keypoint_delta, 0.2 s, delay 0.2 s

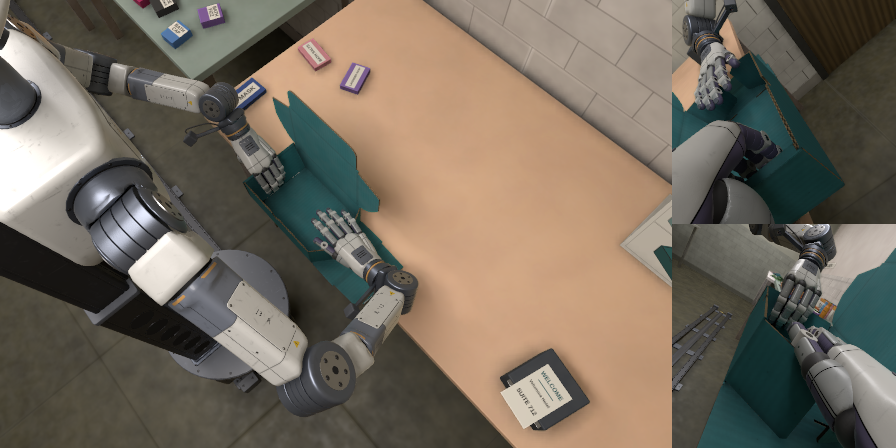R -81 1127 388, -39 87 32, -49 -48 73, 27, tips 51 106 73, 27 143 96, 4 153 102, -17 144 97, -40 124 81. L -267 1098 578, 7 100 -7, -61 9 79, 56, tips 15 -12 124, 21 -83 126, 4 -83 126, -12 -83 121, -27 -84 109. Camera 1933, -7 92 38, 100 7 0

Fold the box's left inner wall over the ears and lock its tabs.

R500514500503502494498499501t503495506i501500500m500501500r500500501l499498504 L502502501501500497496502504t500500500i501502499m500501499r500500500l500500500
